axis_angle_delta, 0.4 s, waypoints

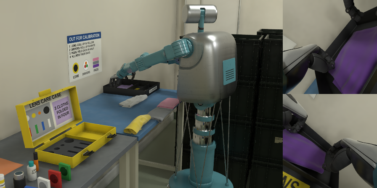R 725 -78 900, 14 3 -99, 97 21 14, 34, tips 15 22 124, 21 71 125, 4 71 125. L 726 98 854, 21 -1 -98, -98 5 -21, 0, tips 15 -42 124, 21 -51 125, 4 -51 125. Base. Camera -957 1875 1462, 60 -76 -26, -78 -62 1

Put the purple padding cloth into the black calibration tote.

right position: -0.1 0.0 0.1; rotation: 0.13 0.10 -0.99 0.3; gripper: 3.3; thumb: 0.0 0.0 0.0; index: 0.0 -0.1 0.0; middle: 0.0 -0.1 0.0
left position: 0.9 0.2 -0.6; rotation: -0.03 -0.99 0.15 0.4; thumb: 0.0 -0.3 -0.2; index: 0.0 0.3 -0.1; middle: 0.0 0.1 0.0
base: 0.0 0.0 0.0
